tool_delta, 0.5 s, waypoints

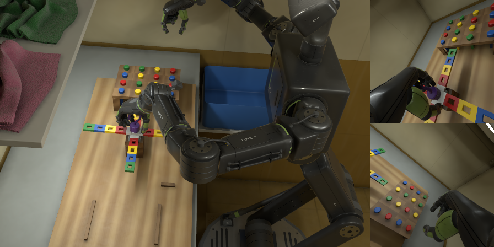R 11 883 1458, 0 100 0, -100 0 3, 21, tips 15 21 125, 15 72 125, 6 43 74, -10 40 66, -21 39 59. L -95 1023 1098, -1 100 -1, 72 0 -69, 43, tips 15 -18 124, 21 -75 125, 4 -76 125, -13 -76 122, -28 -78 110. Base. Camera 1161, 4 67 74, 100 -6 0

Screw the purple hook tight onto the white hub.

R500500500500500500500t500500499i500500500m500500501r500500500l500500500 L503496500501500392500t500501500i500500500m500500500r500500500l500500500 B500500500
